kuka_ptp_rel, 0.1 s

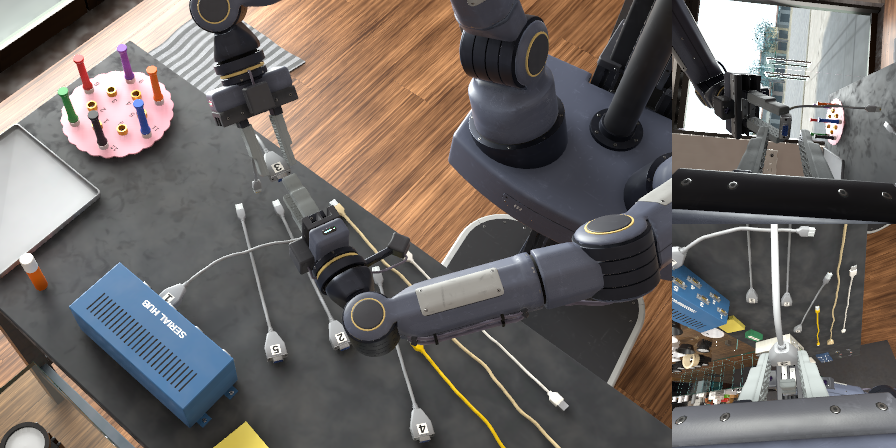R joints 4 15 -41 89 40 80 -115, 449 -370 1095, 36 61 -71, -86 50 0, 30. L joints -23 85 30 36 45 74 -12, 473 -325 1086, -50 -87 1, -1 0 -100, 34. Torso joints 526. Camera 1014 62 2070, -46 -27 -85, -53 85 2

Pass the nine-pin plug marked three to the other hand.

R: GRIP(0.7)
